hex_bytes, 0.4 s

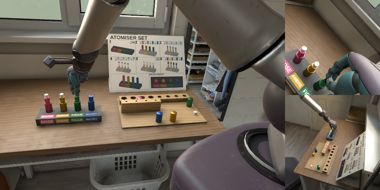R -234 365 674, -3 100 6, -52 -7 85, 4, tips 14 36 124, 23 54 126, 7 56 125, -10 43 56, -22 42 50. Camera 479, 3 47 88, 100 -7 0

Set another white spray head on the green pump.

800800800800800800F307EF6D58688218A083880A8A984A800800800800800800
